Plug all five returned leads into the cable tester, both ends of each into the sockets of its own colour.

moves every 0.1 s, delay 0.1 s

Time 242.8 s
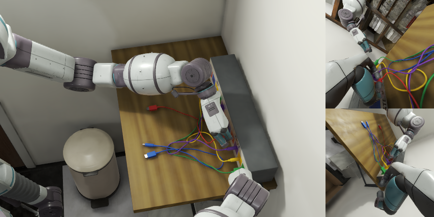C554 R561781363546588489486520597005t524540633i526577635m509554593e472702261 L548793425542590491481519596001t524458633i527429636m509444578e423778487

L503500500
L503500500
L503499501
hold
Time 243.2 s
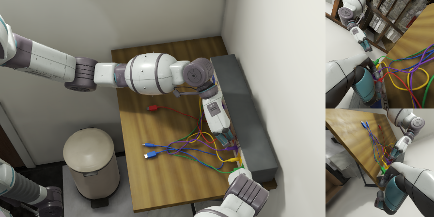C554 R561781363546588489486520597005t524540633i526577635m509554593e472702261 L550793425542590491481519596001t524458633i527429636m509444578e424777487

Lt501494498i501507497
L501501500t501493497i501508496
Lt501492496i501509495
Lt501489495i502511494m500500501
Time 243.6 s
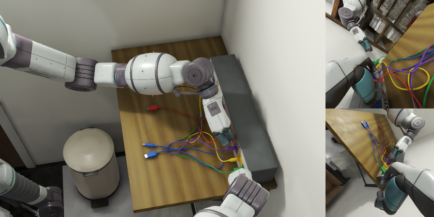C554 R561780363546588489486519597005t524540633i526577635m509554593e472702261 L550793425542590491481519596001t524458633i527429636m509444578e424777487

L500501500501500499500t502482491i503517490m500501501
L499501499502501499500t502480490i504519488
L500501499502501498500t503481491i503518489
L501501500501500498500t503485493i500514491m500499498
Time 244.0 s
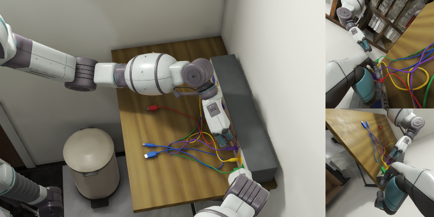C554 R561781363546588489486520597005t524540633i526577635m509554593e472702261 L550793425543590492482517597000t523457633i530430636m509445579e424777487

L501501501500500498500t503489495i501511494
L502500502499500498500t502490495i500509495
L502500501500500499500
L502500500501500500500t502488494i500511494m500500501
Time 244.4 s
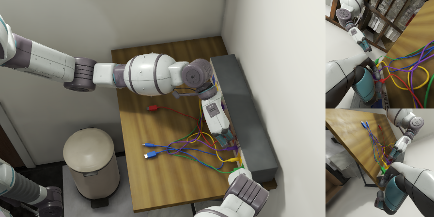C554 R561781363546588489486519597005t524540633i526577635m509554593e472702261 L550793425545589492482518597001t524458634i527430635m509444577e423778487

L503500500t503485492i503512493
Lt502483491i503514492
Lt502481490i503516491
Lt501485493i501513494
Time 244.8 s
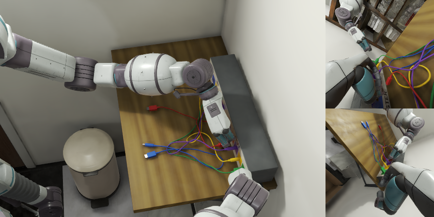C554 R561781363546588489486520597005t524540633i526577635m509554593e472702261 L551793426545589493483517597000t526451631i530436632m509444578e424777487

Lt499503503i498497504m500502515
Lt499500502i498498503
hold
L499498500t500496498i500503498m500500503
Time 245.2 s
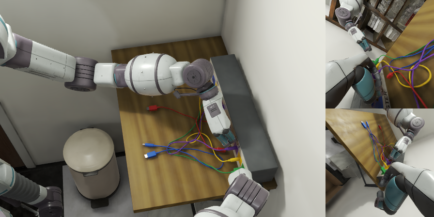C554 R561781363546588489486520597005t524540633i526577635m509554593e472702261 L551793426545589493483517597000t524452633i528434635m509446591e424777487

L495492500500499500500t500499499i500501499
L491485501500497500500t500503500i499495500
L489484501500487502500t500506501i499491501e489507496
L489486501499475505500e486513487
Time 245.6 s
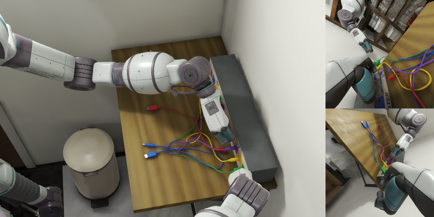C554 R561781363546588489486519597005t524540633i526577635m509554593e472702261 L548789426545589494479517596000t524453633i528432635m509446593e423778488

L488489500499468506500t500504500e485517479
L487490501499465506500e487518473
L486492503498464506500e488519467
L485494504497464506500e491513475
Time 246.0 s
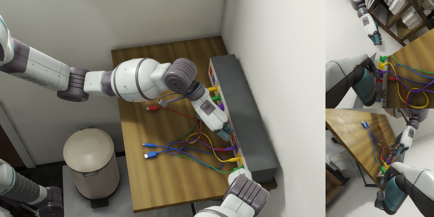C554 R561781363546588489486519597005t524540633i526577635m509554593e472702261 L542785428533593513433514572001t524458633i527426636m509446593e416786477

L484498505497464506500e494508486
L484501506497464505500e497503495
L484506505496465505500e499501497
L486508504495465504500e501501495
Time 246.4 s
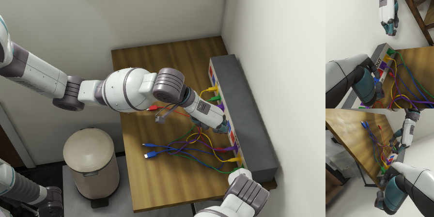C554 R561781363546588489486519597005t524540633i526577635m509554593e472702261 L536785430519596521407510535002t524458633i527426636m509446593e414788474

L489510503495465503500e504499495
L491514502495465503500e507498494
L495514501495467502500e512495498
L498515500495471501500e513494500
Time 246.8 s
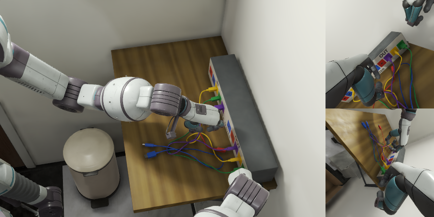C554 R561780363546588489486519597005t524540633i526577635m509554593e472702261 L531789432504598518401507486002t524458633i527426636m509446593e415788472

L500520501497481501500e506498500
L501523500499491501500e498502497
L500524500500497500500e492504498
L500520500
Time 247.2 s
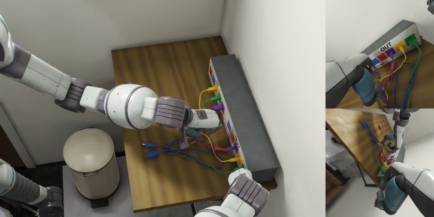C554 R561781363546588489486520597005t524540633i526577635m509554593e472702261 L530799432499599515407505462002t524458633i527426636m509446593e416787471

L499516500500500500500
L499513500
L500507500
hold
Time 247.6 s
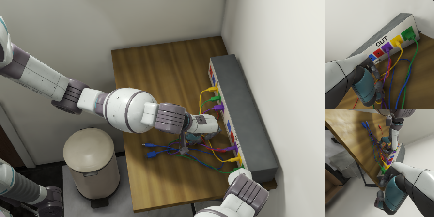C554 R561781363546588489486520597005t524540633i526577635m509554593e472702261 L530804432499599515407505462001t524458633i527426636m509446593e414788471

hold
hold
Lt500495500i500504500
Lt500494500i500505500
Li501505500
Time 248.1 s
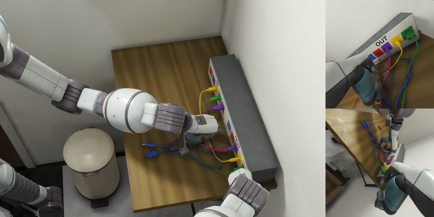C554 R561781363546588489486519597005t524540633i526577635m509554593e472702261 L530804432499599515407505462000t524456633i527428636m509446592e414788471

Lt500496500i501505500
Li501505500
Lt500497500i500505499
Lt500496500i501506499
